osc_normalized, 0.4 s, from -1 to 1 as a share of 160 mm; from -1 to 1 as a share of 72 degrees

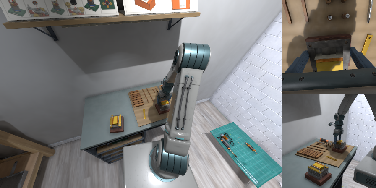R 488 -149 93, 1 0 -100, 13 -99 0, 96. Base. Camera 2 137 748, 67 -11 -73, -17 -99 0

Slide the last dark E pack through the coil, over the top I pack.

[-0.082, -0.009, -0.010, 0.000, 0.000, 0.000, -0.71, 0.000, 0.000, 0.000]
